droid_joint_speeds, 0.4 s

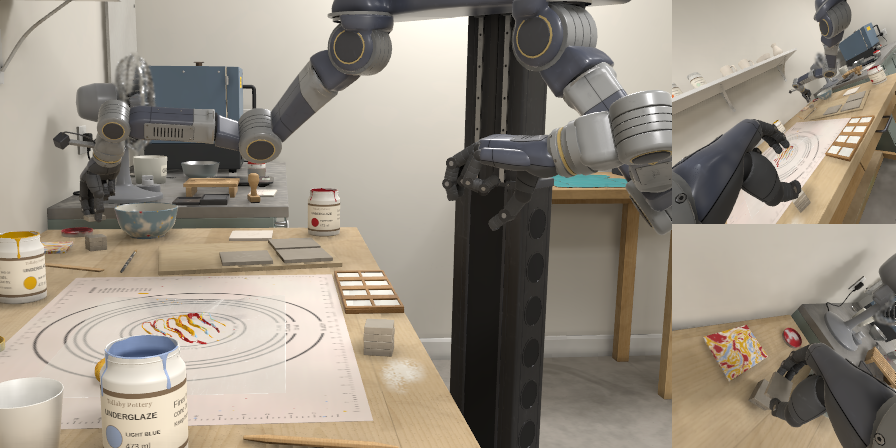R joints 70 56 -51 52 6 -79 69, 403 -708 938, 0 0 -100, -17 -99 0, 33, tips 15 23 124, 23 71 125, 6 71 125, -10 41 58, -21 40 52. L joints 85 42 -61 88 112 -105 -69, 363 271 1061, 0 -56 -83, -22 81 -55, 50, tips 15 -14 125, 24 -79 125, 6 -79 125, -10 -40 66, -21 -39 59. Torso joints 671. Base. Camera 1186 841 1206, -69 -70 -17, -71 70 0

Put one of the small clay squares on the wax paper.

[0.05, -0.02, -0.01, 0.12, 0.00, -0.02, -0.06, 0.81, -0.002, -0.001, 0.000, 0.000, 0.000, 0.000, 0.000, 0.000, 0.000, -0.002, 0.002, -0.002, -0.001, 0.002, -0.002, 0.00, 0.00, 0.00, 0.00, 0.00, 0.00, 0.00, 0.49, 0.000, 0.000, 0.000, 0.000, 0.000, 0.000, 0.000, 0.000, 0.000, 0.000, 0.000, 0.000, 0.000, 0.000, 0.000, 0.000, 0.000, 0.000, 0.000]
